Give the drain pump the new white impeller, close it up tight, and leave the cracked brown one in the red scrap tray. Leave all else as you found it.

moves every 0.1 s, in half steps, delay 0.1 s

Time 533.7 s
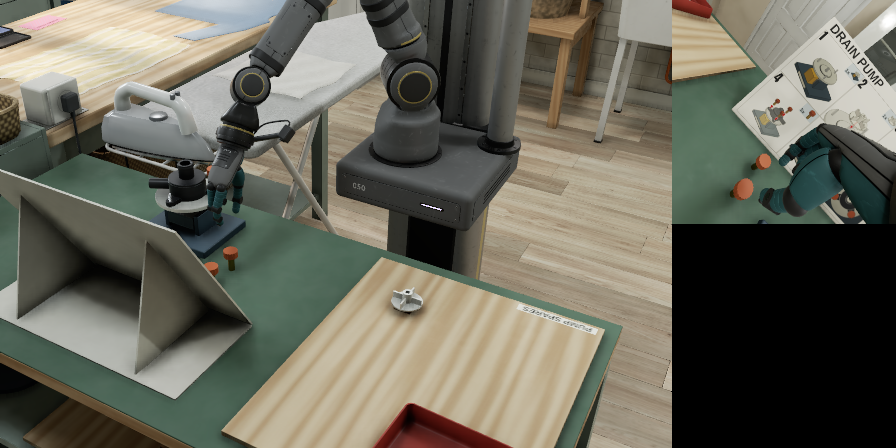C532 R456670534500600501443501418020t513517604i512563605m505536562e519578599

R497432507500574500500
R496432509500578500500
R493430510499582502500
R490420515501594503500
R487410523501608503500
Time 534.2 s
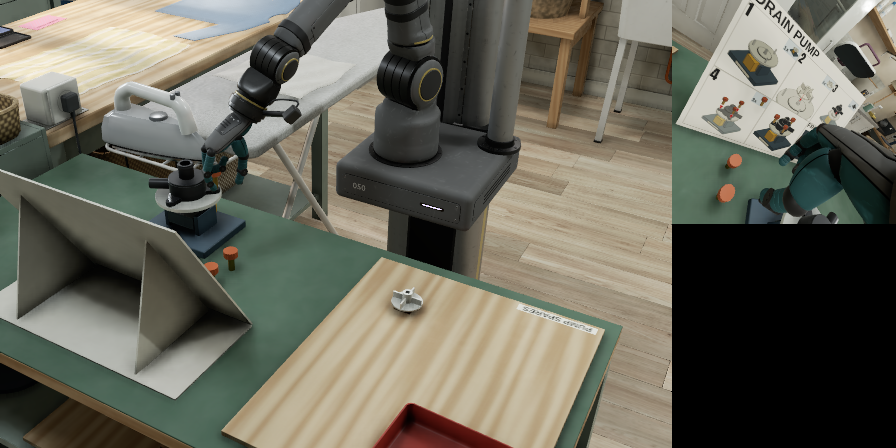C532 R456656535501600500408501460020t513517604i512563605m505536562e529576599

R487402531502618501500
R484406541502622501500
R482418556503622499500e481510457
R478440569503620499500
R474476581503620499500
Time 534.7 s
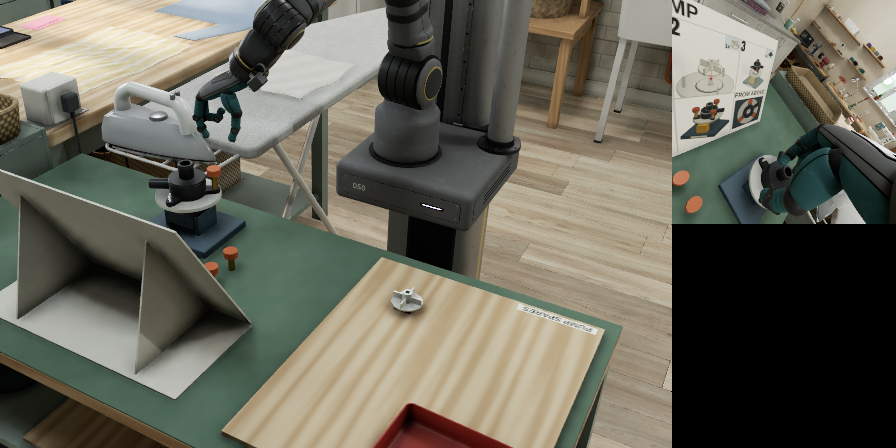C532 R453638542500600499406500535020t513517604i512563605m505536562e528577596

R472514584503620499500
R475550579503622499500
R478572569501622498500
R482586556501620498500
R485592544501616498500
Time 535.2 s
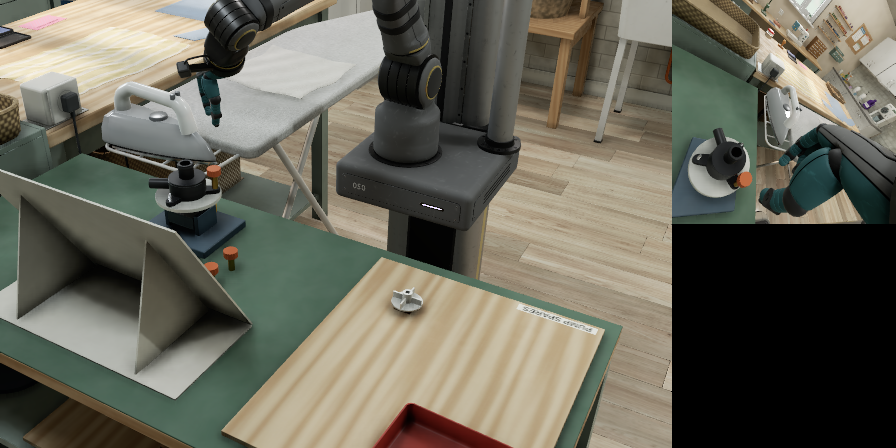C532 R448642560499600499476501597020t513517604i512563605m505536562e516584582

R490590531501604498500
R492580521501588498500
R496566513500564500500
R497550507500544500500
R499530502500524500500
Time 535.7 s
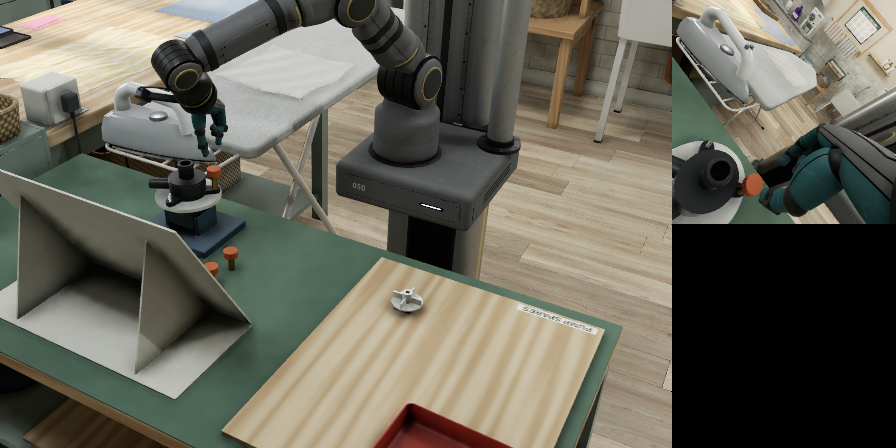C532 R446659566500600500542500591020t513517604i512563605m505536562e505594575

hold
hold
hold
R500512500500510500500t499502500i500498500
R500524500500520500500t500503500i501497500
